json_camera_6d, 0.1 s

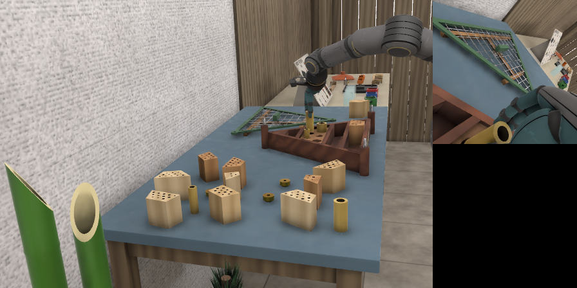R 320 -105 1564, 6 96 28, 9 -29 95, 18, tips 14 23 104, 19 54 105, 5 53 105. Base. Camera 491, -8 -96 -28
{"arm": {"position": [0.320, -0.105, 1.564], "rotation": [-0.995, 0.030, 0.100, 0.087, -0.286, 0.954], "gripper": 0.018, "thumb": [0.014, 0.023, 0.104], "index": [0.019, 0.054, 0.105], "middle": [0.005, 0.053, 0.105]}, "base": [0.000, 0.000, 0.000]}

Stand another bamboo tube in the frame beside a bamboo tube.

{"arm": {"position": [0.321, -0.097, 1.567], "rotation": [-0.995, 0.029, 0.100, 0.088, -0.287, 0.954], "gripper": 0.003, "thumb": [0.014, 0.038, 0.100], "index": [0.018, 0.045, 0.102], "middle": [0.005, 0.048, 0.103]}, "base": [0.000, 0.000, 0.000]}
